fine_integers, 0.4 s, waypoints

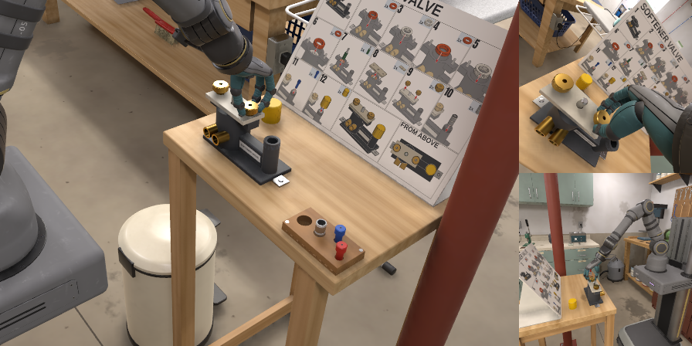R 526 47 102, -1 1 -100, 100 -3 -1, 19, tips 11 23 104, 21 54 106, 5 56 105. Base. Camera -52 -610 644, 54 57 -62, 77 -64 7
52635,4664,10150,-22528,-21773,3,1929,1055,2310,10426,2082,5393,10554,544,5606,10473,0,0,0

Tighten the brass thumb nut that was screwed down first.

52694,4617,10237,-26299,-17130,-45,472,1807,4905,9427,1798,4006,10061,510,4491,9960,8,-4,-3
